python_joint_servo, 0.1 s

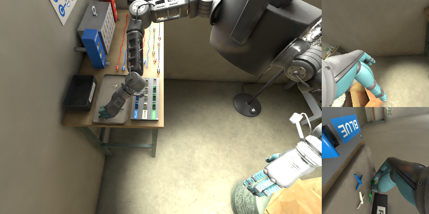R joints 78 38 -100 91 12 -52 32, 703 -187 21, 57 -52 -64, 73 68 9, 6, tips 15 32 124, 15 62 126, 7 44 74, -10 40 66. L joints -11 70 33 133 69 -87 30, 423 394 187, 0 0 -100, -100 0 0, 96, tips 15 12 123, 21 -106 124, 4 -106 125, -13 -107 122. Torso joints 261. Camera 731 234 700, -35 -36 -87, -78 62 5
right.servo_j([1.364, 0.662, -1.738, 1.590, 0.206, -0.915, 0.552])
right.gripper.move(0.006)
right.move_thumb(0.015, 0.032, 0.124)
right.move_index(0.015, 0.062, 0.126)
right.move_middle(0.007, 0.044, 0.074)
right.move_ring(-0.010, 0.040, 0.066)
left.servo_j([-0.197, 1.222, 0.575, 2.314, 1.201, -1.514, 0.522])
left.gripper.move(0.096)
left.move_thumb(0.015, 0.012, 0.123)
left.move_index(0.021, -0.106, 0.124)
left.move_middle(0.004, -0.106, 0.125)
left.move_ring(-0.013, -0.107, 0.122)
torso.move(0.261)

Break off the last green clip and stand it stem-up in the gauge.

right.servo_j([1.358, 0.662, -1.738, 1.589, 0.199, -0.913, 0.557])
right.move_thumb(0.015, 0.031, 0.124)
right.move_index(0.015, 0.062, 0.125)
right.move_ring(-0.010, 0.040, 0.065)
